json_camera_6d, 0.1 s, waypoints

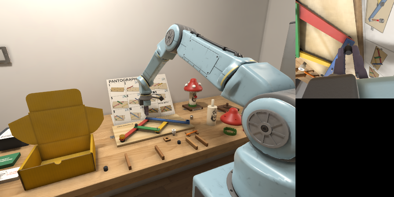R -6 88 869, 5 96 29, -32 -26 91, 15. Base. Camera 403, -5 -96 -29
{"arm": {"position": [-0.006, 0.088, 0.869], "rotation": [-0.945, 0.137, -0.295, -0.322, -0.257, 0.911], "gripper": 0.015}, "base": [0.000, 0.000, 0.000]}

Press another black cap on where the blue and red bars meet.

{"arm": {"position": [-0.002, 0.093, 0.872], "rotation": [-0.948, 0.137, -0.287, -0.314, -0.257, 0.914], "gripper": 0.000}, "base": [0.000, 0.000, 0.000]}
